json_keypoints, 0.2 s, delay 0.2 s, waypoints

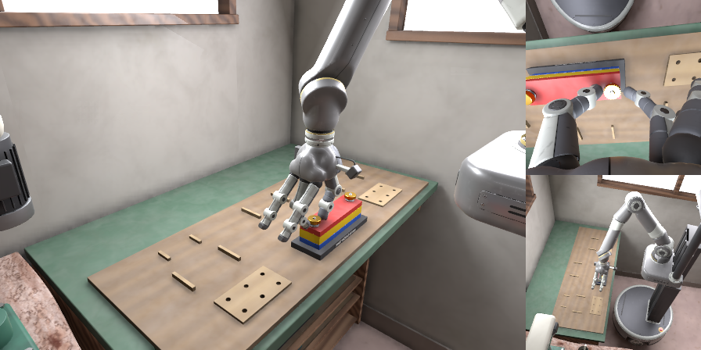R 439 137 103, 0 0 -100, 5 100 0, 36, tips 0 -31 176, 30 125 157, 0 28 178, -30 125 156. Base. Camera -1 708 516, 67 -62 -40, -68 -73 0
{"arm": {"points": [438.4, 137.6, 222.9, 437.2, 109.4, 103.0, 439.9, 165.2, 102.9], "thumb": [0.0, -30.9, 176.4], "index": [30.3, 124.8, 156.8], "middle": [0.0, 28.3, 178.4], "ring": [-30.3, 125.2, 156.3]}, "base": [0.0, 0.0, 0.000]}

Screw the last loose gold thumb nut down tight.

{"arm": {"points": [438.3, 137.5, 222.7, 458.9, 118.3, 102.8, 418.3, 156.5, 102.6], "thumb": [0.0, -30.1, 176.4], "index": [30.3, 124.5, 157.1], "middle": [0.0, 27.5, 178.4], "ring": [-30.3, 125.6, 155.8]}}
